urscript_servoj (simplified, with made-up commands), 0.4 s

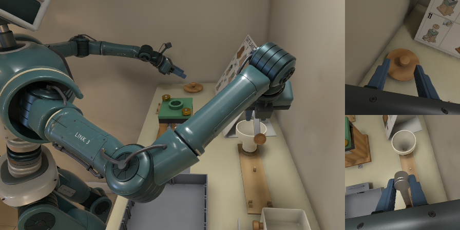R joints 61 74 -30 77 -80 97 -48, 479 -479 259, 35 42 -84, 78 -63 2, 25. L joints 78 39 -90 74 -119 30 27, 702 194 90, 73 -29 -61, -37 -93 -1, 46. Torso joints 411. Base. Camera 34 -861 618, 42 74 -52, 85 -53 -8
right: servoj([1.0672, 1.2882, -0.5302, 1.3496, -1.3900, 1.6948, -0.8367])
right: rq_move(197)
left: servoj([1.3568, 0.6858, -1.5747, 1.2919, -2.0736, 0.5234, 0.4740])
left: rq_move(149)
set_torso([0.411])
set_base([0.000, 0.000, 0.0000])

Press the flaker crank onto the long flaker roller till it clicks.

right: servoj([0.7348, 1.8073, -0.6568, 1.8092, -0.7560, 1.0848, -0.9674])
right: rq_move(255)
left: servoj([1.3570, 0.6852, -1.5748, 1.2914, -2.0749, 0.5243, 0.4754])
set_base([0.000, 0.000, 0.0002])
